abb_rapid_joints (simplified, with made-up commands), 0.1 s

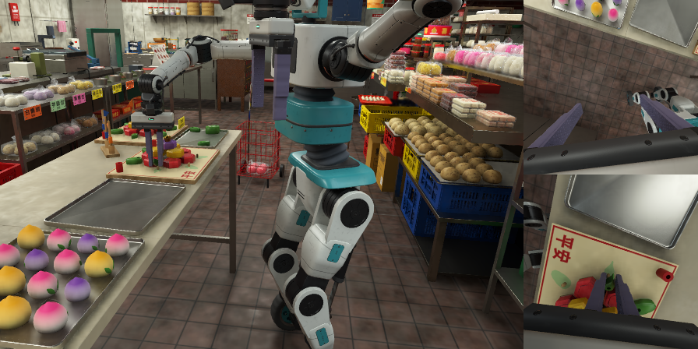R joints 91 28 -110 80 -86 71 -25, 528 -163 42, 0 1 -100, 97 -26 0, 20. L joints 9 117 8 113 122 -95 25, 326 407 323, 0 0 -100, 0 -100 0, 128. Torso joints 377. Base. Camera 582 1174 467, -29 -90 -34, -95 30 2
T_ROB_R: MoveAbsJ [90.6,28.3,-109.8,79.7,-85.6,70.6,-24.7], v10, fine, tool0;
T_ROB_R: g_MoveTo 20.1;
T_ROB_L: MoveAbsJ [9.0,117.3,8.4,113.3,121.9,-94.5,24.6], v10, fine, tool0;
T_ROB_L: g_MoveTo 128.0;
Set_torso [377.1];
Set_base [0.0,0.0,0.0];

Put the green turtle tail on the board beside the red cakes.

T_ROB_R: MoveAbsJ [91.9,27.7,-109.4,79.6,-85.0,72.3,-24.3], v80, fine, tool0;
T_ROB_R: g_MoveTo 19.1;
